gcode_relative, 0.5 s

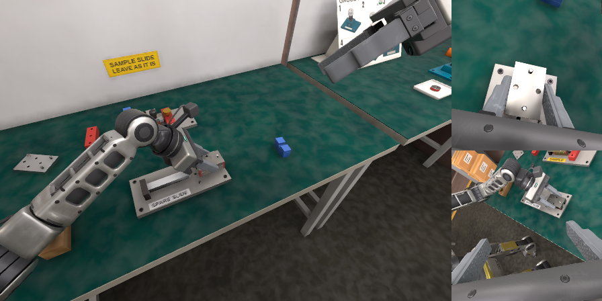R 387 -179 1152, 6 74 -67, 84 -40 -36, 110. L 483 2 867, 22 -60 -77, -94 -34 0, 44. Base. Camera 120 -8 1285, 68 -7 -73, -10 -100 0

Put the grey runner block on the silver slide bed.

T2 G91 G1 X-7.4 Y23.2 Z-5.4 A-0.2 B-0.3 C0.3 S33.5
